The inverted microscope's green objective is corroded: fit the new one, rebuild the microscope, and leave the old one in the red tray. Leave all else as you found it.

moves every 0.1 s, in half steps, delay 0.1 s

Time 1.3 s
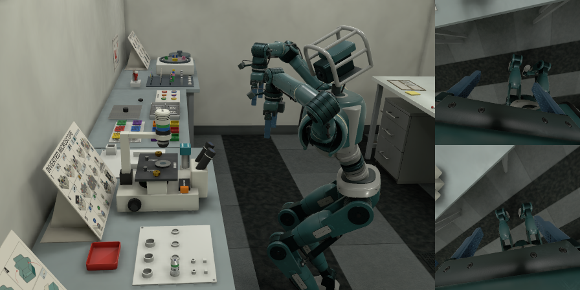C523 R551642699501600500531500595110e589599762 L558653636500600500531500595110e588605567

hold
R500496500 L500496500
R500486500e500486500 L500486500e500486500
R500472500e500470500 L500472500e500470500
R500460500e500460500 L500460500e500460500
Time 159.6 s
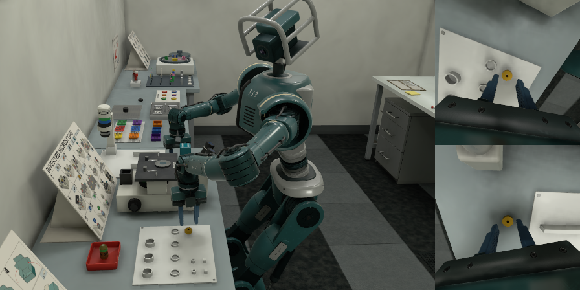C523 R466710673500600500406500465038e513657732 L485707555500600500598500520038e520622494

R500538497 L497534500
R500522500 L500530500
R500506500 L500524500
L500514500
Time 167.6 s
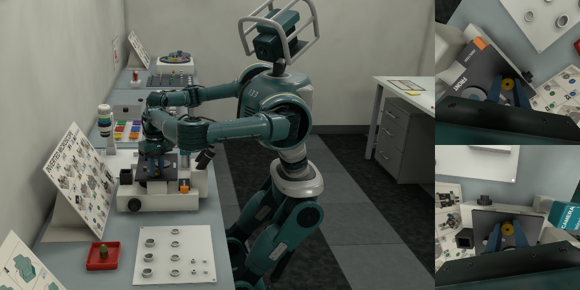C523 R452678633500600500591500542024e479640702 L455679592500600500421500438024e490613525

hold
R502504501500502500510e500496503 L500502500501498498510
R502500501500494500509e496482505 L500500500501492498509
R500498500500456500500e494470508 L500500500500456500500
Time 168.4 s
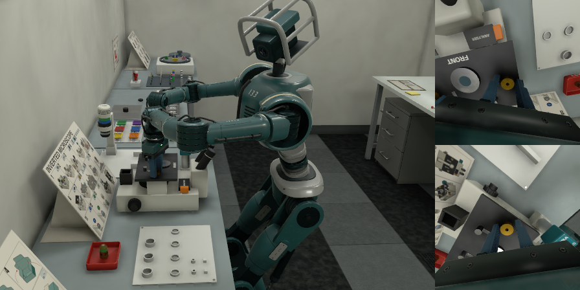C523 R452679633500600500541500591033e478634703 L455679592500600500483500401033e490613525

R501500498500392500500 L500500500500394500500e500496500
R500500500501394498500 L500500500500394500500
R500500500502394501500 L500500500498394499500
R500500500502394501500 L500502500498394499500e498492506
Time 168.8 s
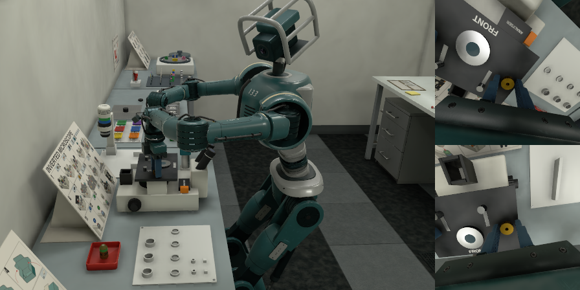C523 R452678633500600500462500593033e478632703 L455679592500600501559500419033e490613525

R500500500502394501500e498486503 L500500500497394500500
R500498500500394500500 L500498500498394499500
R500498500500394500500 L502500501500394500500
R500502500502394501500 L500502500500394500500
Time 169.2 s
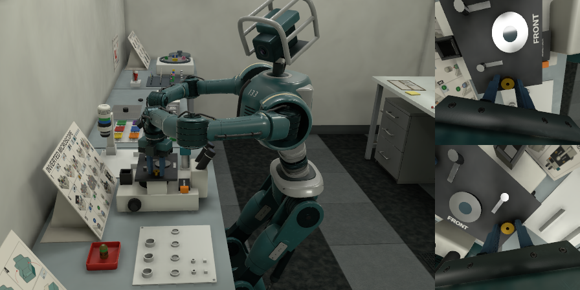C523 R452678633500600500404500527033e477630704 L455679592500600500600500497033e490611525

R500500500502394501500 L500500500498394499500
R500500500502394501500 L500500500498394499500
R500500500502394501500 L500500500500394500500
R500500500502394501500 L500500500500394500500e501494498
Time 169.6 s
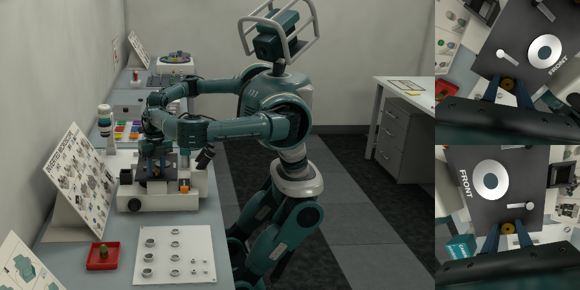C523 R452678633500600500409500459033e477629704 L455679592500600500579500562033e490612525

R500500500500394500500 L500500500498394499500
R500500500500394500500 L499500502498394499500
R500500500502394501500e499488502 L500502500500394500500
R500500500502392501500 L500500500500392500500
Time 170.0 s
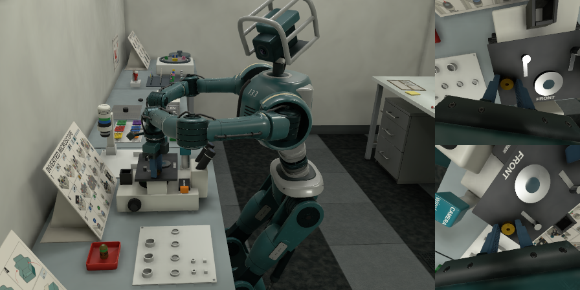C523 R452678633500600500467500406033e477627704 L455679592500600500509500600033e490612525

R500500500502394501500 L500500500498394499500e500494500
R500500500500394500500 L500500500498394499500
R500500500500396500500 L500500500500394500500
R500502500502394501500 L500500500500394500500e500492503
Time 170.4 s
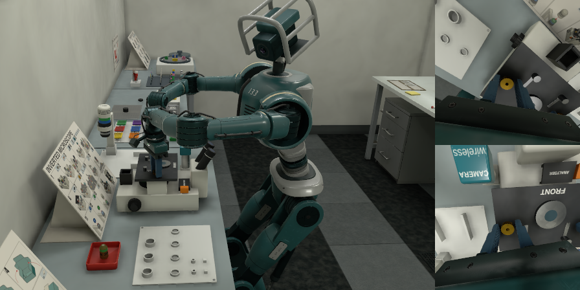C523 R452678633500600500544500410033e477625704 L455679592500600500435500576033e490611525

R500500500502400501500e498496499 L500500500498400499500
R500498500500438500500 L500498500498440499500
R498498499500478500500 L500498500500478500500
L500502500
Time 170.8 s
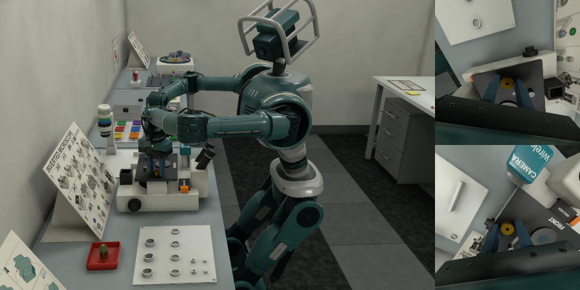C523 R452678633500600500581500441033e477625704 L455679592500600500407500537033e490609526

R500502500500500500482 L500502500500500500482
L500500500
hold
hold
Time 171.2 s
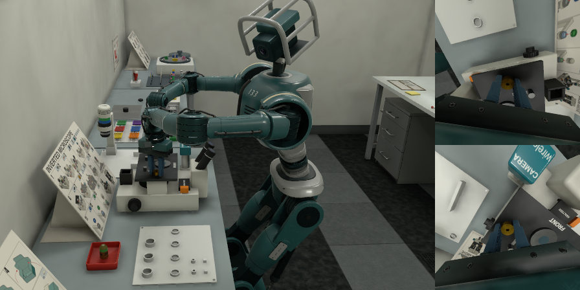C523 R452679633500600500581500441025e477625704 L455679592501600500407501537025e490609526

R500498500500508500500 L500500500502508501500
R500500500500546500500 L500500500502546501500
R500500500500584500500 L500500500500584500500
R500498500498602499500e500500500 L500500500502602501500
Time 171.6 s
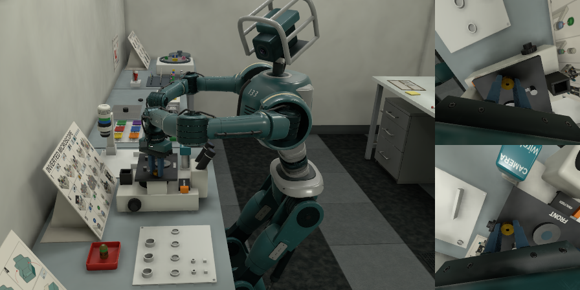C523 R452679633500600500557500418024e477626704 L455679592501600500425500566024e490610526

R500498500498606499500 L499500502502606501500
R500498500498606499500 L499500502502606501500e500502500
R500498500498606499500 L499500502502606501500
R500498500498606499500 L499498502502606501500
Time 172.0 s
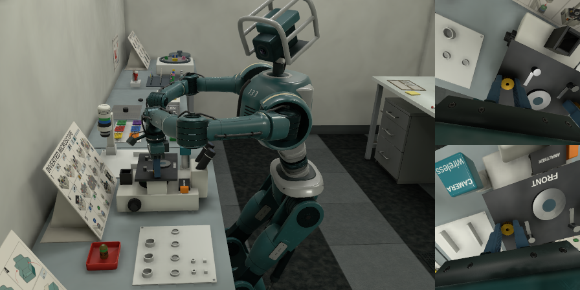C523 R452679633500600501481501402024e477626704 L455679592500600500495500600024e490611526

R500498500497606500500 L499498502502606501500e500500500
R500498500497608500500 L499498502503606500500
R500498503497608500500e502502504 L499498502503608500500
R500498503498604499500 L499498502503606500500
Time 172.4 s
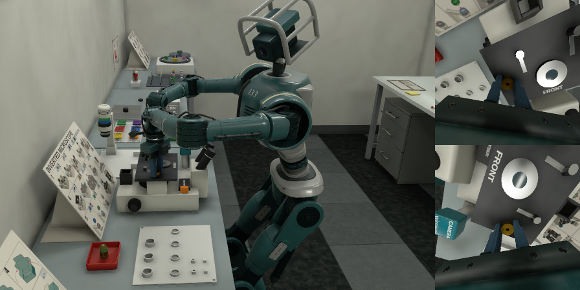C523 R452679633500600500416500446024e477628704 L455679592500600499568500573024e490612526

R500498503498606499500 L499498502503606500500e500500500
R500498503500606500500 L499498502503606500500
R500498503500608500500 L499498502503608500500
R500498503498606499500e502504501 L500498503503606500500e501500498
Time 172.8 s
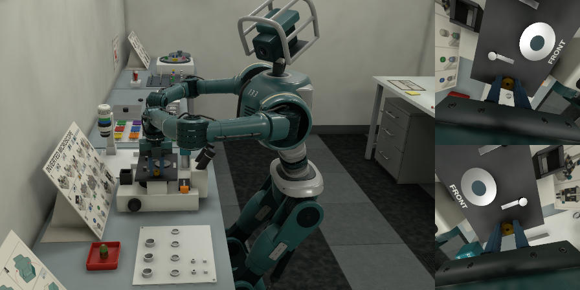C523 R452679633500600500403500523024e477630704 L455680592500600499600500501024e490613525

R500498503498606499500 L500498503503606500500
R502498501498608499500 L500498503503606500500
R503498502498606499500 L500498503503606500500e500502500
R503498502498606499500 L500498503503606500500
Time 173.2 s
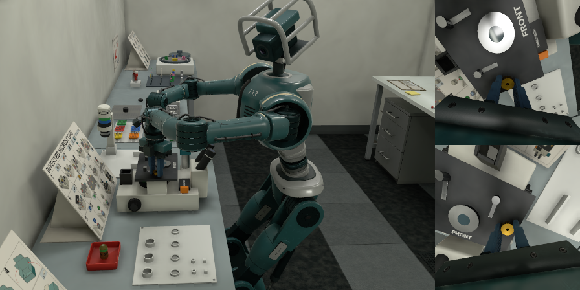C523 R452679633500600500449500586024e478632703 L455680592500600500570500429024e490613525

R503498502498606499500e500504500 L500498503502606501500e498498499
R503498502498606499500 L500498503502606501500
R503498502498606499500 L502498501502608501500
R502498501498606499500 L502498501503608500500e500500500
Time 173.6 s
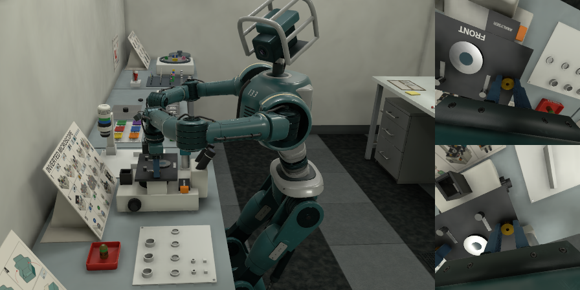C523 R452679633500600501526500597024e478634703 L454680592500600500498500400024e490613525

R502498501498608499500 L502498501503606500500
R502498501497606500500e503508502 L502498501503606500500
R502498501497598500500 L502498501503600500500
R502498501498562499500 L502498501503562500500
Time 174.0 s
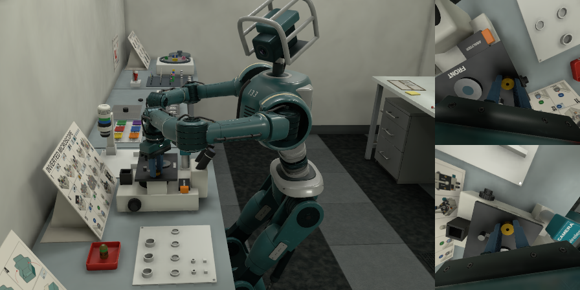C523 R452679633500600500587500550024e478636702 L455680592500600500428500431024e490614525

hold
hold
R502498501500500500500
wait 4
L502496501
hold
hold
R502500501500500500510 L502496501500500500510
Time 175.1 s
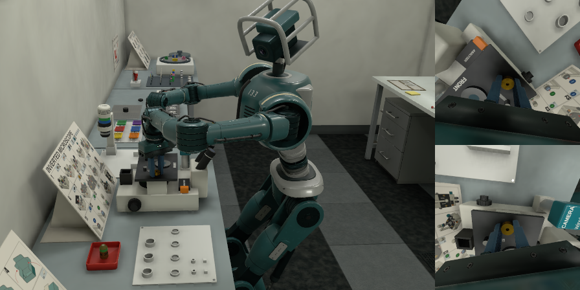C523 R452679633500600500591500541024e478636702 L455680592500600500422500438024e490614525

R502500501500500500509 L502498501500502500509
hold
L500502500501500498500
R500500500500476500500 L500500500501474498500e501492498
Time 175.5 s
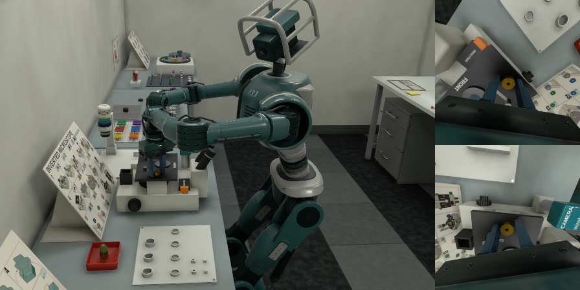C523 R452679633500600500591500541033e478636702 L455679592500600500421500438034e490614525

R500500500500434500500 L500500500500432500500
R500500500500404500500 L500500500498404499500
R500500500500394500500 L501502498498396499500
R500500500502394501500 L500500500500394500500e501496498
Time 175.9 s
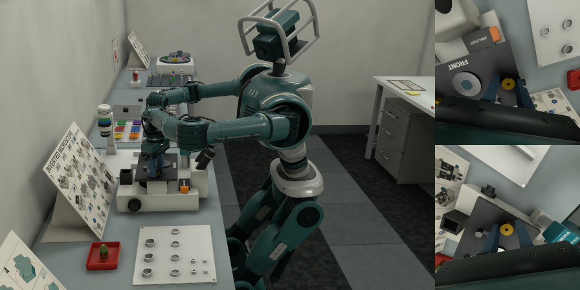C523 R452679633500600500540500592033e478635703 L455679592500600500483500401033e490614525

R501500498502394501500e498486503 L500500500499394502500
R501498498500394500500 L500498500498394499500
R498498499500394500500 L500500500498394499500
R497500500500394500500 L500500500498394499500
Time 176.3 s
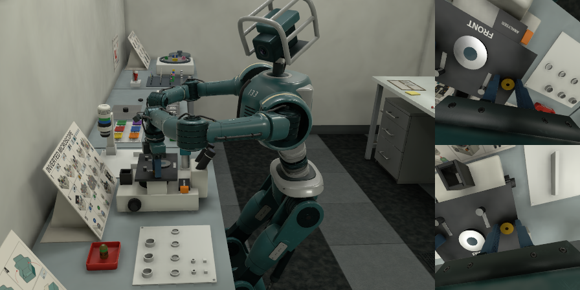C523 R452678633500600500472500596033e478632703 L455679592500600500550500414033e490613525

R500500500502392501500e498486503 L500500500498392499500e498496499
R500500500502392501500 L500500500500392500500
R500500500502394501500 L500500500499394502500
R500502500500396500500 L500500500498396499500e500498500
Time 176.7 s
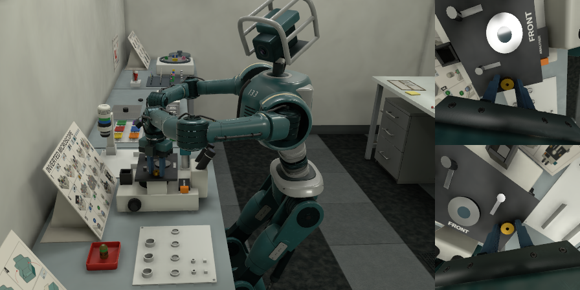C523 R452679633500600500407500537033e477630704 L455679592500600500599500487033e490613525

R500500500500394500500 L500500500498394499500
R500498500502394501500 L500500500498394499500
R500500500502394501500 L500500500500394500500e501496498
R500500500502394501500 L500500500500394500500
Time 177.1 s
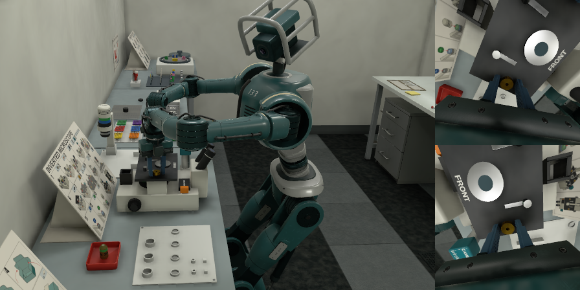C523 R452679633500600500405500468033e477629704 L455679592500600500584500554033e490612525

R500500500502394501500 L500500500500394500500
R500500500500394500500e499488502 L500500500498394499500e500496500
R500500500500394500500 L500500500498394499500
R499498502502394501500 L500500500500394500500e500494500
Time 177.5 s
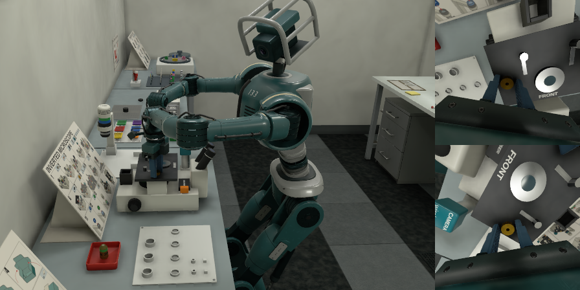C523 R452679633500600500457500410033e477627704 L455679592500600500520500598033e490611526

R500500500502392501500 L500500500500392500500
R501500498502394501500 L500500500498394499500
R500502500500394500500 L500500500498394499500e499492504
R500500500500394500500 L500500500500394500500
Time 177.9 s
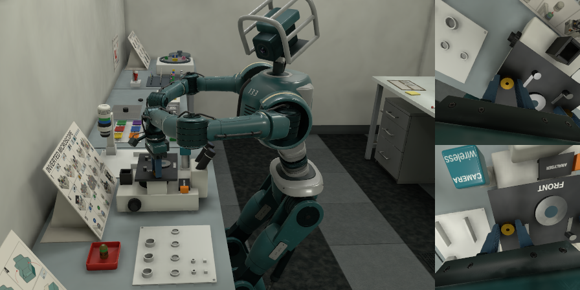C523 R452679633500600500535500406033e477626704 L455679592500600500443500582033e490610526

R500498500502394501500 L500498500500394500500
R500498500502418501500e498488499 L500498500500418500500
R500500500500460500500 L500500500500460500500
hold
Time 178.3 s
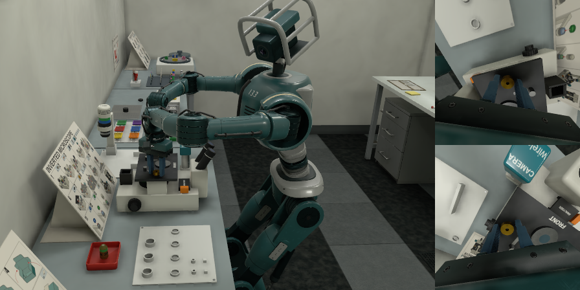C523 R452679633500600500581500441033e477624704 L455679592500600501407500538033e490610526

hold
R500500500500502500482 L500500500500502500482
hold
R500500500500500500500
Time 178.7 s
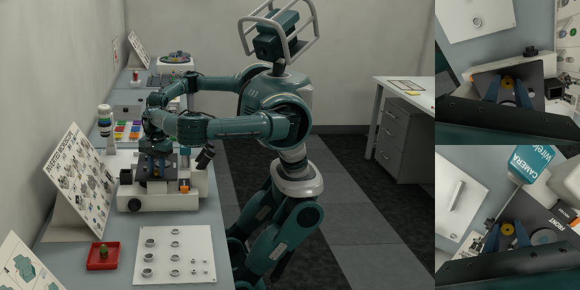C523 R452678633500600500581500441025e477624704 L455679592500600501407500538025e490610526

hold
R500500500500524500500 L500500500500524500500
R500500500500566500500 L500500500500566500500
R500500500498596499500 L500500500500596500500e500500500
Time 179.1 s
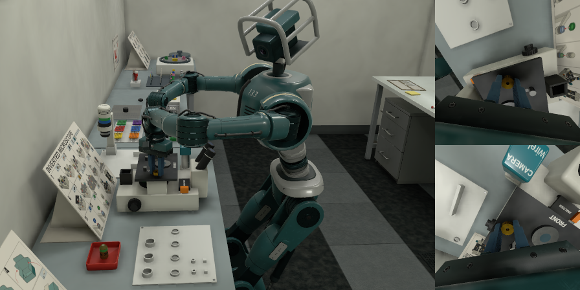C523 R452678633500600500565500424024e477625704 L455679592500600500419500558024e490611526

R500500500498606499500 L500500500500606500500
R500500500498606499500 L500500500502606501500
R500500500498606499500e502502501 L499500502502604501500e502502497
R500500500498606499500 L499500502502606501500
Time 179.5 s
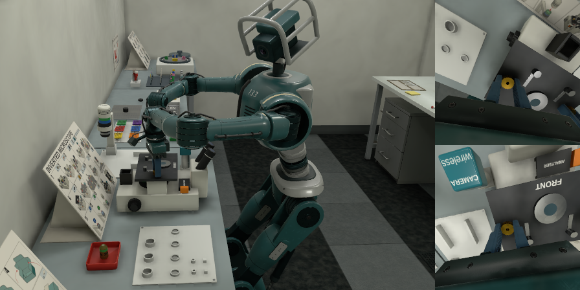C523 R452679633500600501491501400024e477626704 L455679592500600500484500599024e490611526

R500500500497606500500 L499500502502608501500
R499500502497606500500 L499500502503606500500e500500500
R499500502497608500500 L498500503503606500500
R500500503497606500500e502504504 L499500504503606500500
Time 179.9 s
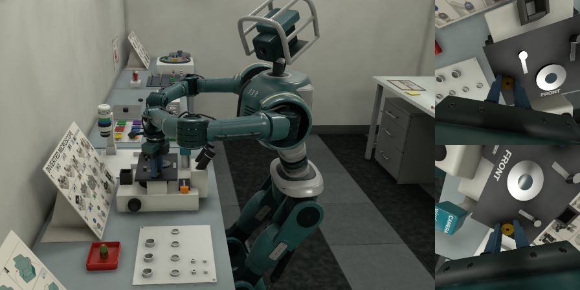C523 R452679633500600500422500437024e477628704 L455679592500600499560500580024e490611526

R500500503498606499500 L499500504503606500500
R500500503498606499500 L499500504503606500500e500502500
R500500503498608499500 L499500504503608500500
R500500503498606499500 L501500506503608500500e500500500
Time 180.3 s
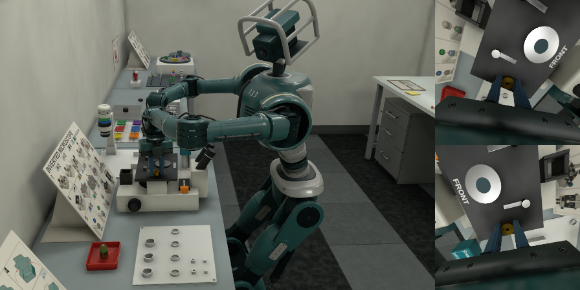C523 R452679633500600500401500514024e477630704 L455679591500600499599500511024e490612525

R500500503500604500500 L501500506504606498500
R500500503498608499500e502504501 L501500506504608498500
R503500502498608499500 L502500504503606500500
R503500502498606499500 L504500505503606500500e500500500
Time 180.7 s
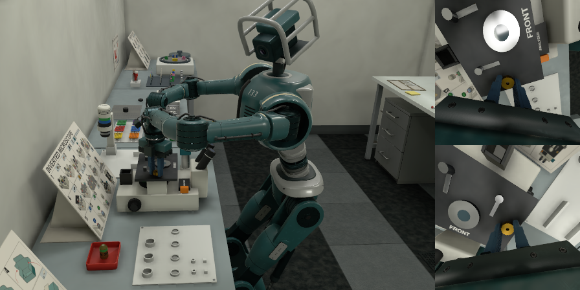C523 R452679633500600500441500580024e477631704 L454679592500600500577500437024e490613525

R503500502498606499500 L504500505503608500500
R503500502498606499500 L504500505503608500500
R503500502498606499500e502508501 L505500504503606500500e500502500
R503500502498606499500 L505500504503606500500
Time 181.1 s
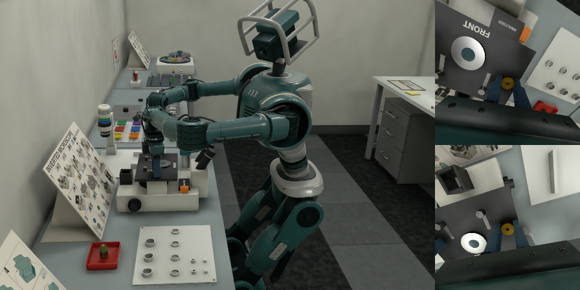C523 R452679633500600501516499599024e478633703 L454679592500600500508500400024e490613525

R503500502498608499500 L505500504503608500500
R503500502498606499500 L503500502503608500500e500500500
R502500501497606500500 L504500501503606500500
R502500501497582500500e503506502 L504500501501582498500
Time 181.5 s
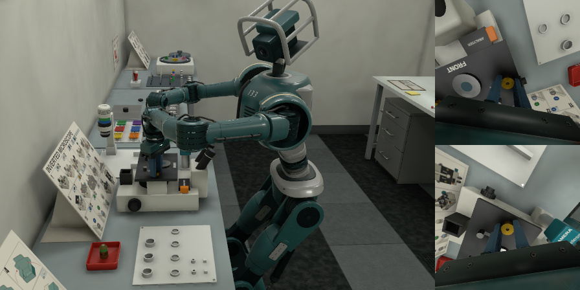C523 R452679633500600501583500556024e478636702 L454679592499600500433500426024e490613525

R502500501497540500500 L504500501501538498500
L504500501501510498500
R502500501500500500500
hold
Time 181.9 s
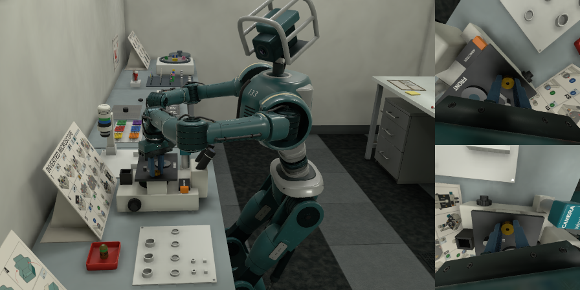C523 R452679633500600500591500541024e478636703 L454679592499600500421499438024e490613525

hold
R502500501500498500510 L503500500501498498510
R502502501500500500509 L503500500501498498509
R502502501500500500500
hold
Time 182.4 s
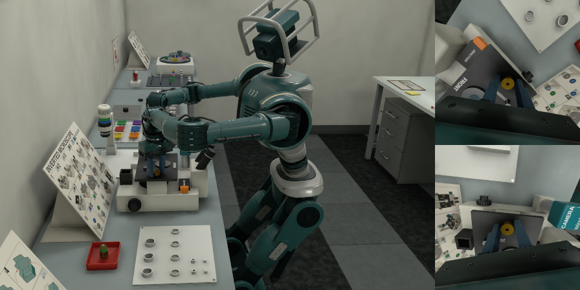C523 R452679633500600500591500540033e478636703 L455679592500600500421500438033e490613525

R500500500500474500500 L500500500500476500500
R500500500500432500500 L500500500498434499500
R500498500502404501500 L500500500498404499500e500498500
R498500499502396501500 L502500501500396500500
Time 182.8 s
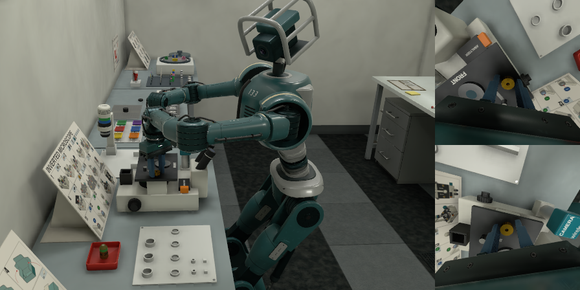C523 R452679633500600500573500568033e478635703 L455679592500600500446500416033e490614525

R500500497500394500500 L500500500500394500500
R501500498500394500500 L500502500498394499500e500496500
R500500500502392501500 L500500500498392499500
R500500500502394501500 L500500500498394499500
